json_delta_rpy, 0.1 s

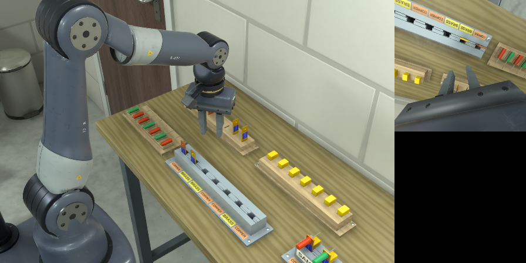R 468 2 100, 0 0 -100, -54 84 0, 30. Base. Camera -112 -703 827, 47 62 -62, 77 -63 -4

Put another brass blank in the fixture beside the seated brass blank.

{"arm": {"position": {"x": 8.7, "y": 2.1, "z": -0.4}, "rotation": {"roll": 0.0, "pitch": 0.0, "yaw": 4.3}}}
